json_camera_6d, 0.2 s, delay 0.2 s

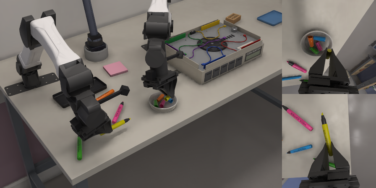R -100 106 1160, 21 67 71, 62 48 -63, 14. L 102 1 1283, 13 92 38, 71 19 -68, 13. Camera 822, -2 -80 -60
{"right": {"position": [-0.100, 0.106, 1.160], "rotation": [0.759, -0.570, 0.315, 0.617, 0.475, -0.627], "gripper": 0.014}, "left": {"position": [0.102, 0.001, 1.283], "rotation": [0.698, -0.353, 0.623, 0.705, 0.186, -0.684], "gripper": 0.013}}

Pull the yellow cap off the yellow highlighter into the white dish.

{"right": {"position": [-0.098, 0.108, 1.159], "rotation": [0.757, -0.573, 0.313, 0.617, 0.469, -0.632], "gripper": 0.004}, "left": {"position": [0.101, 0.002, 1.282], "rotation": [0.699, -0.345, 0.627, 0.705, 0.186, -0.684], "gripper": 0.003}}
